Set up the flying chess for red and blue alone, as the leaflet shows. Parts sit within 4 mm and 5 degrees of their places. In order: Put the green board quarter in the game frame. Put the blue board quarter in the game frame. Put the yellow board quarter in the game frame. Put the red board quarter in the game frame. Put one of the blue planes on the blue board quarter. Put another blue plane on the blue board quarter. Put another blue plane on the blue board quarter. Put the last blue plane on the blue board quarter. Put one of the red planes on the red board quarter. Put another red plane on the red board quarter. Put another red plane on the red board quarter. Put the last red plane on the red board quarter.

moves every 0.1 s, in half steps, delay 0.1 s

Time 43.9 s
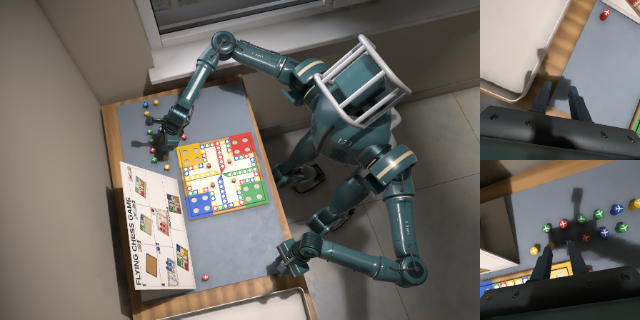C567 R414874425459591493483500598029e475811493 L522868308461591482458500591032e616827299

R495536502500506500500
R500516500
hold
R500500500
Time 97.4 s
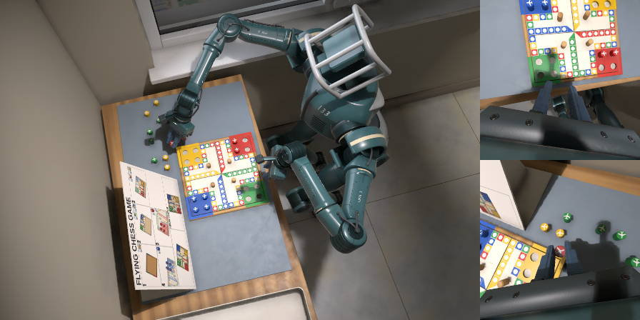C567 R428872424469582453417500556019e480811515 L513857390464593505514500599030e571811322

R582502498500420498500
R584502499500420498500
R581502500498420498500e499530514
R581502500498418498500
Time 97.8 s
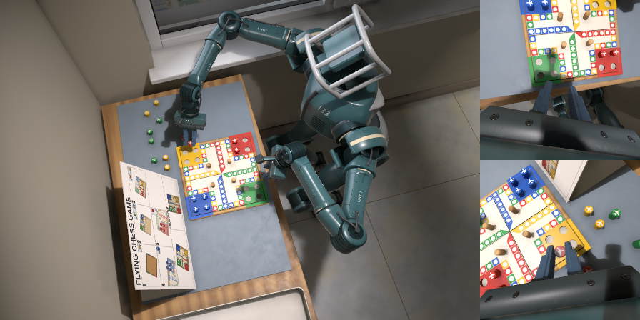C567 R446872424500582443400500499019e480818522 L513857390464593505514500599030e571811322

R581500500498418498500
R581500500500420498500
R579500502500422500500
R581502504500420500500
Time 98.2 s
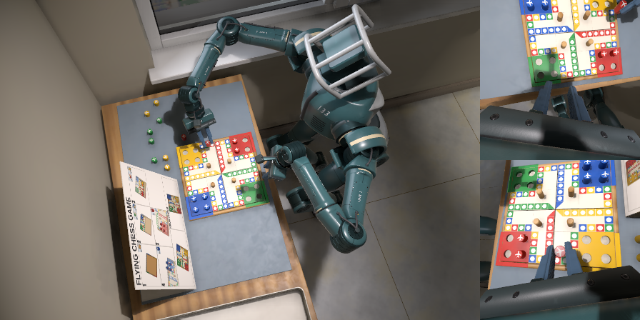C567 R463872424533582454418500442019e478823518 L513857390464593505514500599030e571811322

R582502505500422498500
R582500505500424498500e494502452
R586502505500424498500e496500453
R591508504500426498500e497502447
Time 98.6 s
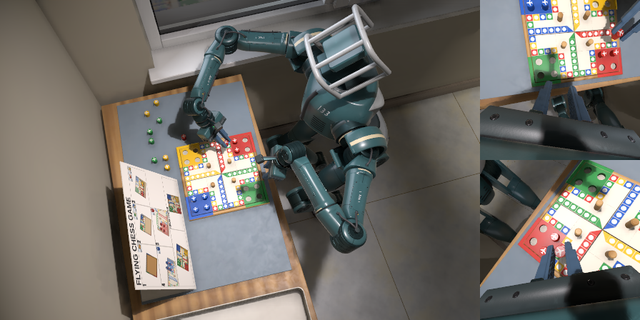C567 R482873425554582480465500406019e477824508 L513857390463593505514500599030e571811322

R582518505500436500500
R568526504500446500500
R544530504500462500500
R520528502500480498500
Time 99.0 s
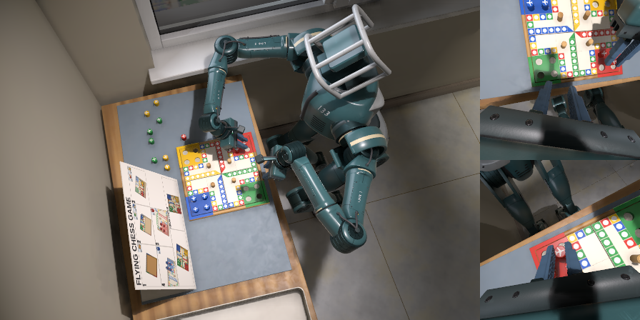C567 R496877426557582502503500400019e477826500 L513857390464593505514500599030e571811322

R506520501
R502510500500498500500
hold
hold
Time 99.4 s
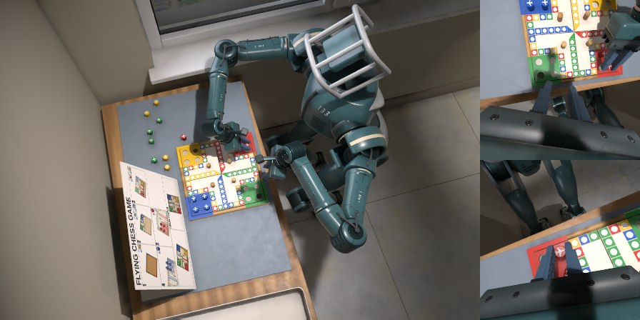C567 R498881426557582505509500400019e477828498 L513857390463593505514500599030e571811322

hold
R498504498
R498510498498502502500
R500516498
R500518500
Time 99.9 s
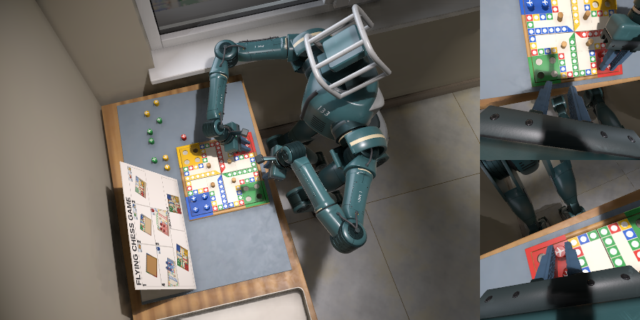C567 R498882426557582504509499400019e477829498 L513857390464593505514500599030e571811322

R500514500
R500510500
hold
hold
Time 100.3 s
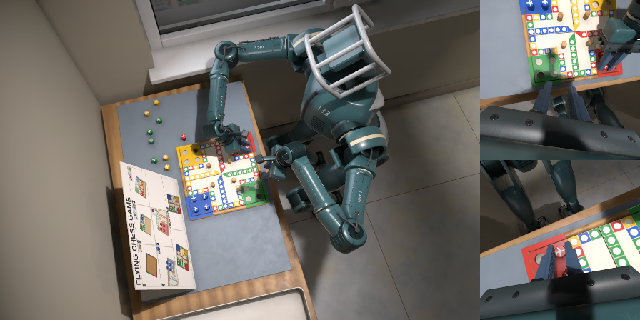C567 R498885426557582504508499400019e477830498 L513857390464593505514500599030e571811322

hold
R500500500500500500511
hold
hold
hold
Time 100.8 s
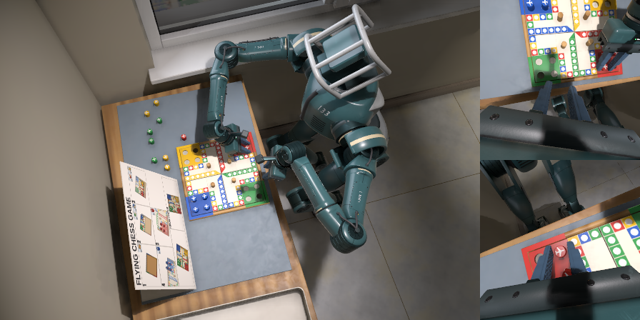C567 R498885426557582504508499400030e477831498 L513857390464593505514500599030e571811322

R500490500500502500500
R500472500500504500500
R498440500500514502500
R496408501500534502500e499446538
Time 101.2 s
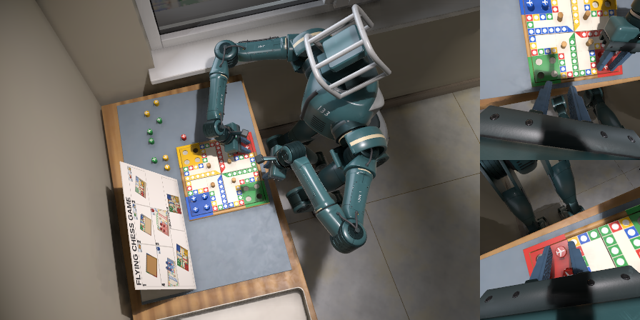C567 R498880426557582503506499400030e477827500 L513857390464593505514500599030e571811322

R485390505500550502500 Le502494500
R469388513501558504500
R449396521501564504500 L491502504
R432412530501570504500 L477504514
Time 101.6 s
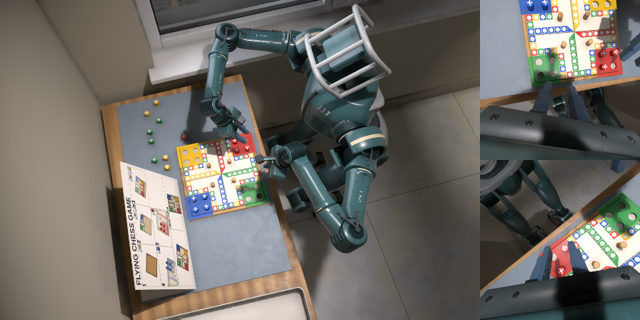C567 R494859427552584484473499404030e478816510 L513857390464593505514500599030e571810322

R416428538504572503500 L452508530500504502500
R409444542504574503500 L422512547500506502500
R403452543504574503500 L402514559501508504500
R400454545506574503500e526470545 L393514566501510506500e404494558
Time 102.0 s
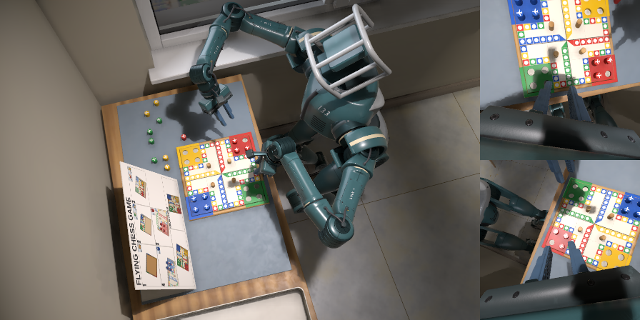C567 R474841437532586459422499438030e484808529 L499859399463593506517500599030e553809330

R398454545506574503500e524468535 L388516567501510506500
R396452546506574503500e520472524 L388514569501510506500
R395452550506572501500e516470511 L388514569501512506500
R393450550504568501500 L388516569503512509500
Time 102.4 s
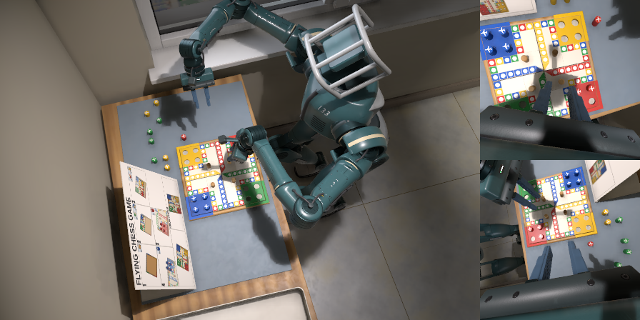C567 R451831447505588452401500489030e489801535 L475863414460591510525500597030e534810345

R402454547504558501500 L388516567503512509500
R413460541504548501500 L386514569503512509500
R433470531504534501500 L388518567503512509500
R458482519502518500500 L393526566503510507500
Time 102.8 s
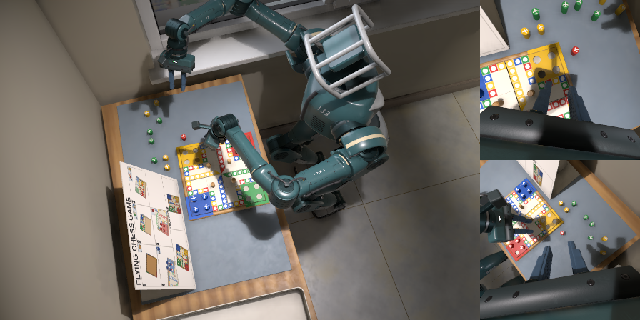C567 R431821457486589456405501530030e489796531 L451867430458589515534500594030e521816364

R478490508502508500500 L405538556501508506500
R491498504 L429550542501506506500
R500500500500502502500 L457550523501504504500
R500500498 L480538509
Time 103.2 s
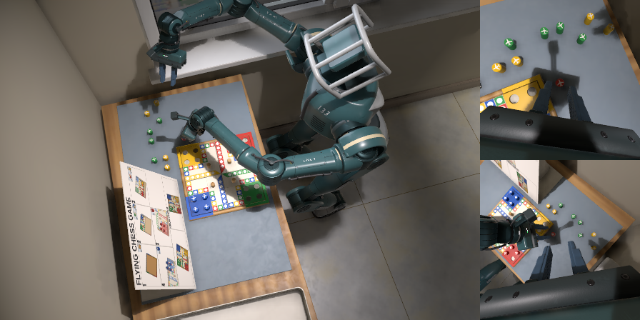C567 R426819459484589458407500536030e489795529 L435875441457588519539500592030e515823380

R500500500500500500500 L494522501
L498510500500500502500
hold
hold
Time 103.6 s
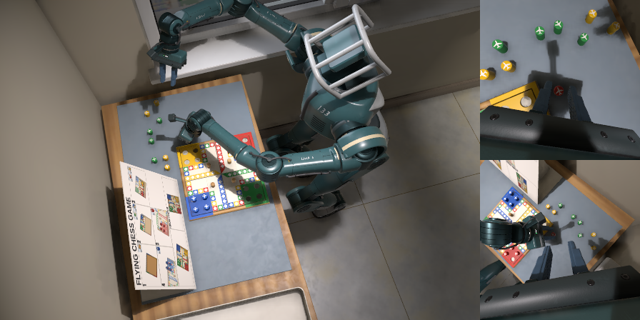C567 R426819459483589458407500537030e489796530 L432881442456588519540500592030e514827383

hold
L500508498500502500500
L502518500
L502528500498502500500
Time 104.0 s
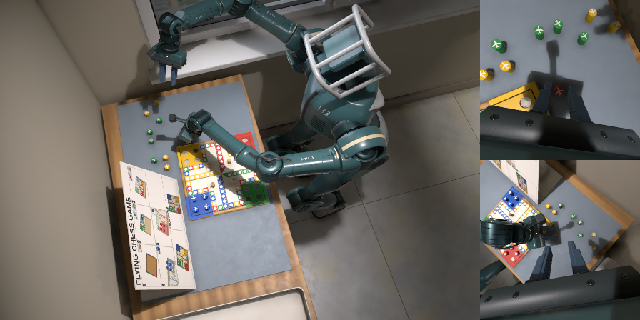C567 R426819459483589458407500537030e489796530 L432882442456588520541500591030e514827383

L502530502498502500500
L500524500
L500516500
hold
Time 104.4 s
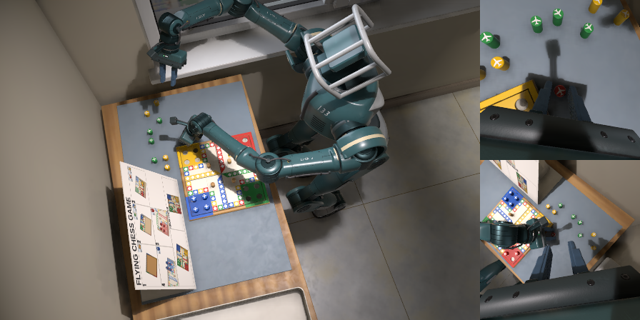C567 R426819459484589458407500537030e489796530 L432888442456588519541501591030e514830383

hold
hold
L500500500500500500471
hold
hold
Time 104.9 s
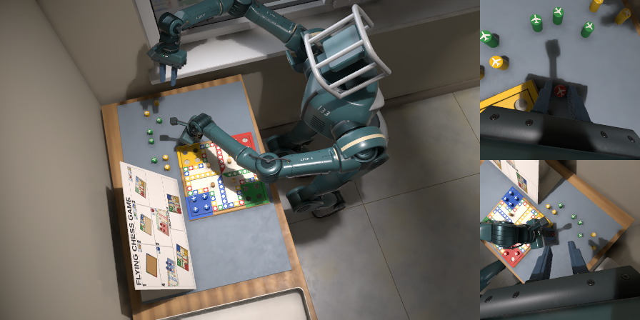C567 R426819459483589458407500537030e489796530 L432888443456588519541501591020e514830384

hold
L500492500
L500478500
L514458501500488500500
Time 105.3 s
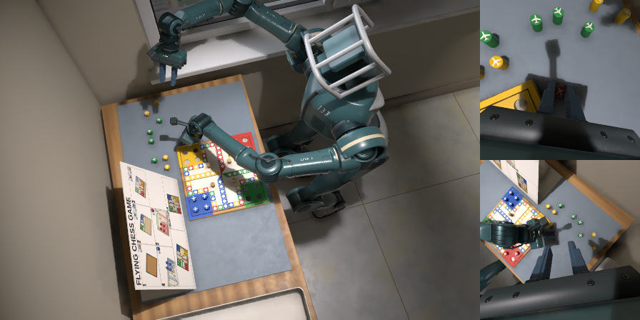C567 R426819459484589458407500537030e489796530 L432887443456588519541501591019e514830383

L537442499500468498500
L558446494500454498500
L576466495500446498500
L587484493500440498500
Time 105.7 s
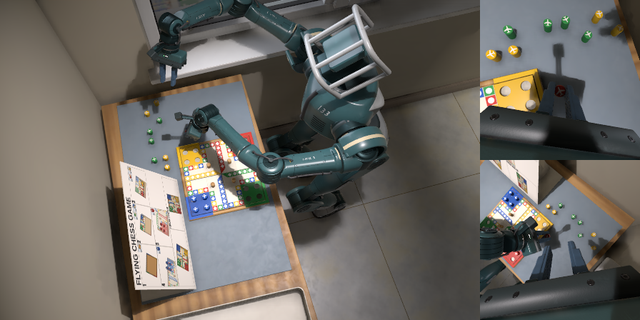C567 R426819459484589458407500537030e489796530 L442876442453588507516500599019e516819378

L589494494500434498500
L587500493500434498500
L587502493500434498500e500474522
L587502493498432498500e497484530
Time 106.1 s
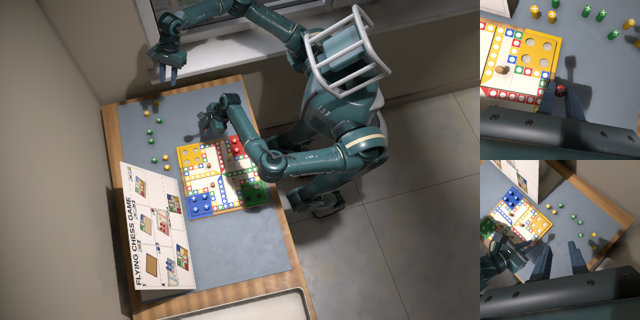C567 R426819459484589458407500537030e489796530 L461874440454588485468499595019e516812380

L589502494498432498500e497492528
R500500500 L592506494500434498500
L592508494498438498500
L588514496498444498500
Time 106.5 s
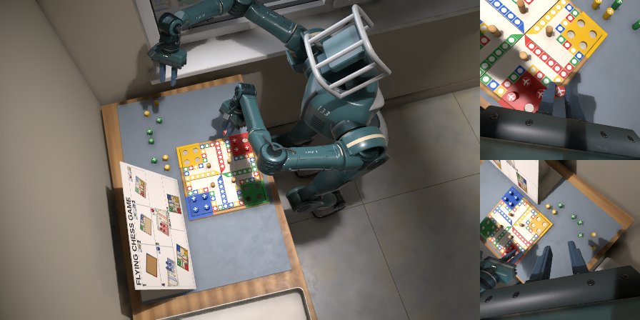C567 R426820459484589458407500537030e489796530 L478874438464587467431499572019e516811384

L576524497500454498500e497502516
L551530497500468498500e499492516
L525528498500482498500
L508520501
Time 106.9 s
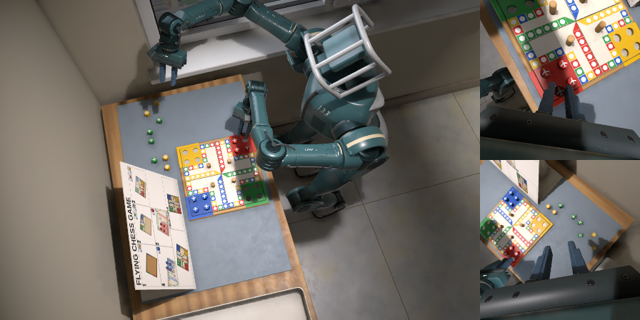C567 R426819459483589458407500537030e489795530 L494879437478587456410499543019e515812388

hold
hold
hold
L500504498498500500500
L498510498498502498500
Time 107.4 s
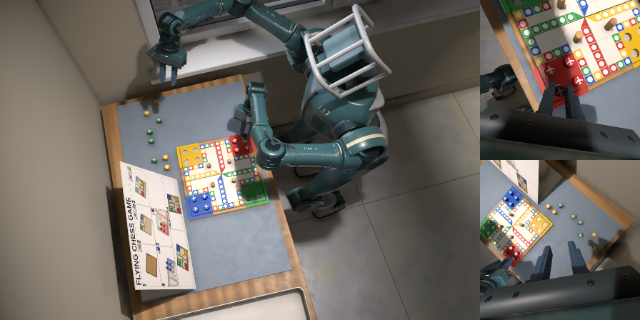C567 R426819459484589458407500537030e489795530 L494881437479588456409500542019e515812388

L498516500498502498500
L500520500
L500516500
L500508500
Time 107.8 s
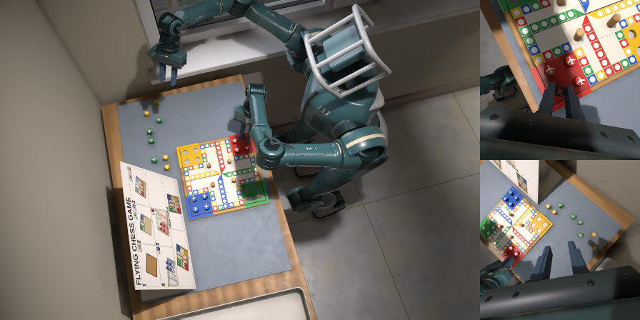C567 R426819459483589458407500537030e489795530 L494884437480587455410501543019e515814389

L500504500
hold
hold
L500500500500500500511
hold
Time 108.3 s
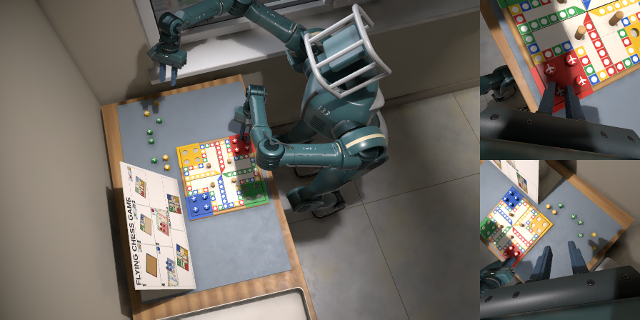C567 R426819459483589458407500537030e489795530 L494885437480587455410501543019e515815389

hold
hold
L500492500
L500474500500502500500
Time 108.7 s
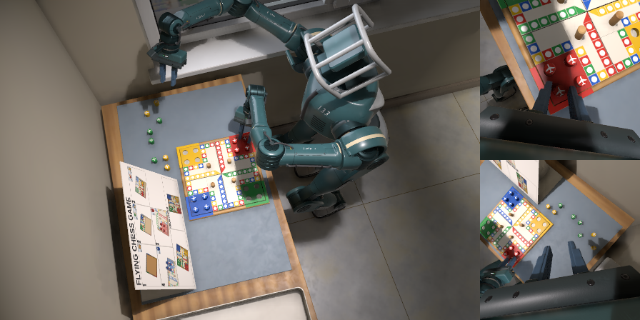C567 R426819459483589458407500537030e489795530 L494885437480587455410501543030e515815389

L501448496500512500500
L504420487502530498500
L511408472505544497500
L518410455505554497500
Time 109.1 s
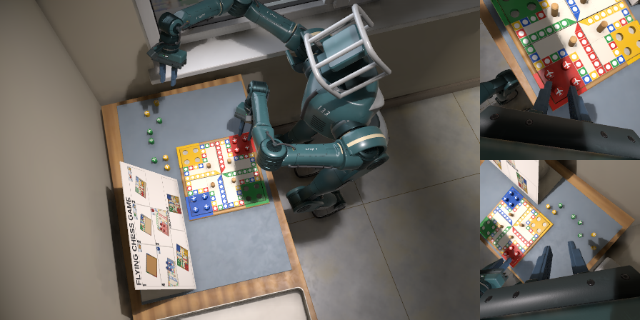C567 R426819459484589458407500537030e489795530 L495874436476588459415501553030e517808385

L525422441505558497500
L529438430505560497500
L533450421505562495500
L535458417503562494500
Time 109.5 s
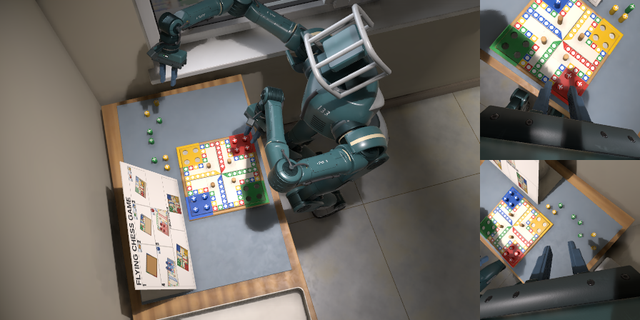C567 R426819459484589458407500537030e489795530 L500855421462590478451500587030e531799353

L536462415501562494500
L536464413501558494500
L535464417501550494500
L532468426501542496500
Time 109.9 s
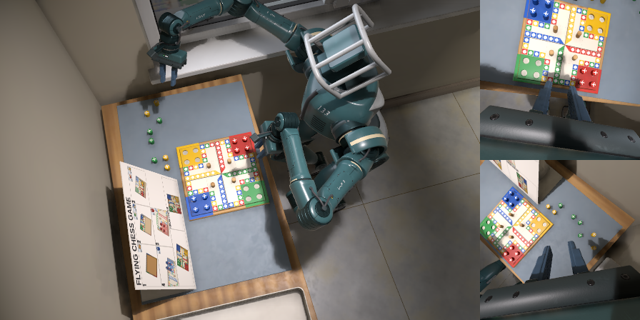C567 R426819459484589458407500537030e489795530 L508847402461592498493500600030e556806329

L522476445498530498500
L515486464498518498500
L507492481
L501496492500502498500
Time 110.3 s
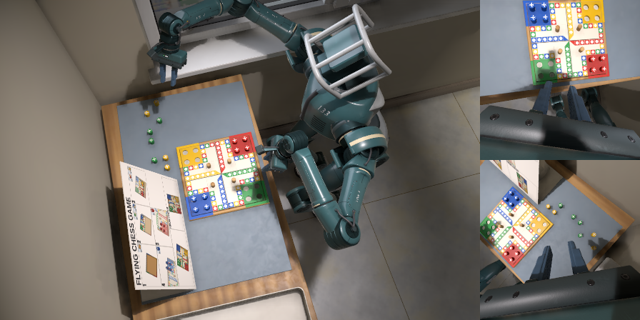C567 R426819459484589458407500537030e489795530 L513842391463593505513500599030e567810323

L500500498
hold
hold
hold
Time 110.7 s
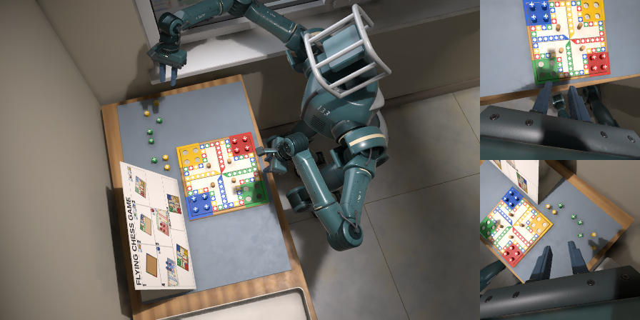C567 R426819459483589458407500537030e489795530 L513842390464593506514499599030e568810323

hold
hold
hold
hold
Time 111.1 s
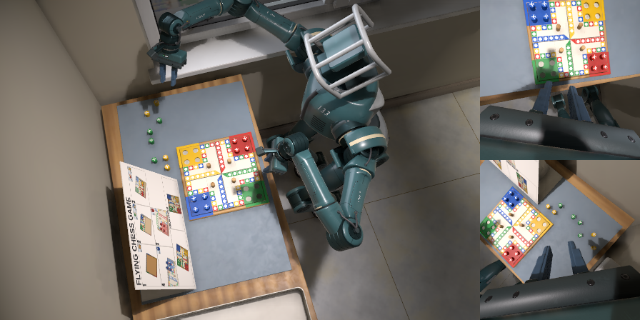C567 R426819459483589458407500537030e489795530 L513842390464593505514500599030e568810323

hold
hold
hold
hold
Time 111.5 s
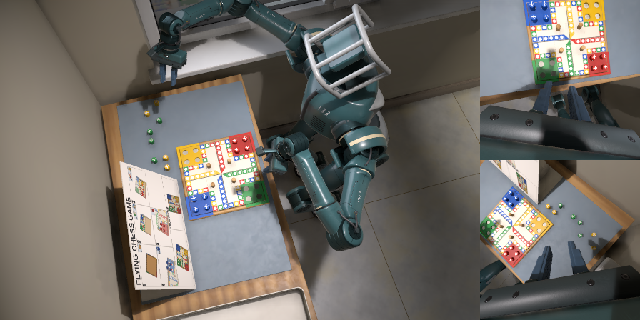C567 R426819459483589458407500537030e489795530 L513842390464593505514500599030e568810323

done
